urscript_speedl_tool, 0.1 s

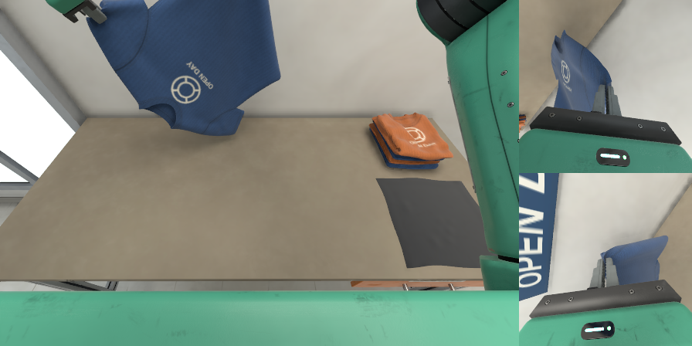R -14 30 678, -7 69 72, 54 63 -56, 4. L -322 131 501, -6 70 71, -54 -62 57, 4. Base. Head 0 52. Camera 1407, 0 79 61, 100 0 0

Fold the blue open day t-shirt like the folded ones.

speedl(in_tool([-0.004, -0.009, 0.007, 0.00, 0.00, 0.00]), a=5) # right
rq_move(240) # right
speedl(in_tool([0.004, 0.003, 0.010, 0.00, 0.00, 0.00]), a=5) # left
rq_move(241) # left
set_base([0.000, 0.000, 0.00])
set_head([0.00, 0.00])
